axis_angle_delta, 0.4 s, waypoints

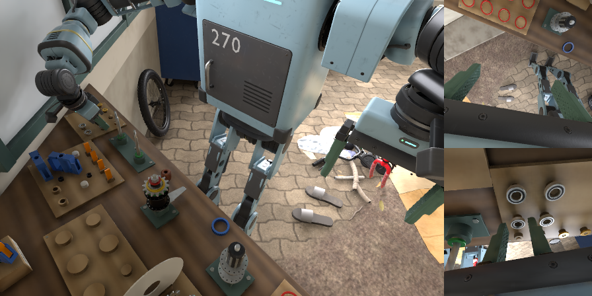R 316 -372 852, -40 -1 -91, 4 -100 0, 31. L 307 380 1149, 0 0 -100, 0 -100 0, 110. Base. Camera 626 336 1427, -60 -40 -69, -62 78 8

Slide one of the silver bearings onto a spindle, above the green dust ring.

right position: 0.0 0.0 0.7; gripper: 0.0
left position: 0.0 0.0 0.0
base: 0.0 0.0 0.0
